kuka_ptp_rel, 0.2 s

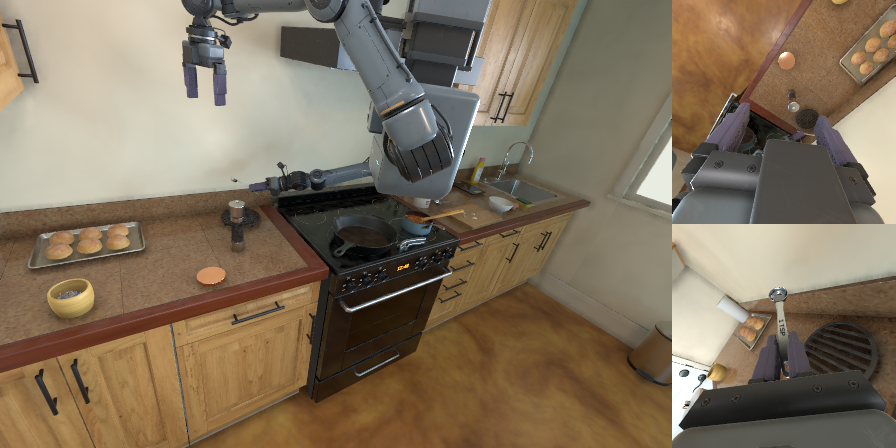R joints -19 40 -6 103 7 -11 -108, 528 -412 1106, 96 0 -29, -16 -84 -53, 16. L joints 145 -13 -146 64 -44 76 -129, 558 0 1527, 0 -1 -100, 86 -51 1, 94. Torso joints 677. Base. Camera 236 876 1669, -6 -88 -47, -99 0 13

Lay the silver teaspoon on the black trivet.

R: GRIP(0.2)
SET_base({forward 25.2, left -16.0, turn_left 0.07})
